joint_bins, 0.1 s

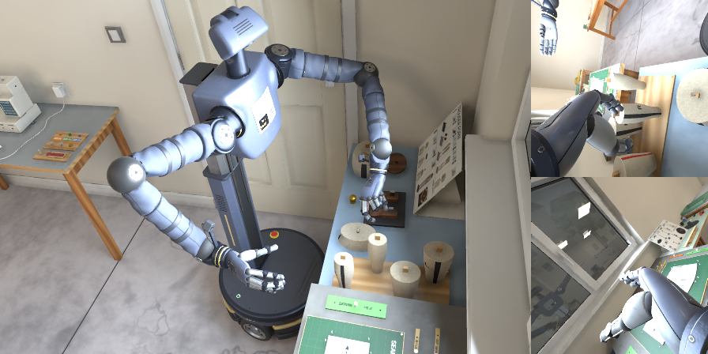R joints 25 115 -87 124 99 64 69, 380 -481 459, 83 55 -9, 56 -82 12, 96, tips 15 -12 123, 21 106 124, 4 106 125, -13 107 122, -28 104 102. L joints 71 29 -103 89 100 -25 -80, 518 -19 220, 46 -22 -86, 43 90 0, 54, tips 15 -12 124, 24 -81 125, 7 -82 126, -10 -40 66, -21 -39 59. Torso joints 765. Base. Camera 831 -1106 1477, -42 61 -68, 88 44 -15

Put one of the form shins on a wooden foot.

128 128 128 128 128 128 128 255 128 128 128 128 128 128 128 128 128 128 128 128 128 128 128 121 118 138 112 140 111 97 145 128 128 128 128 128 128 128 128 128 128 128 128 128 128 128 128 128 128 128
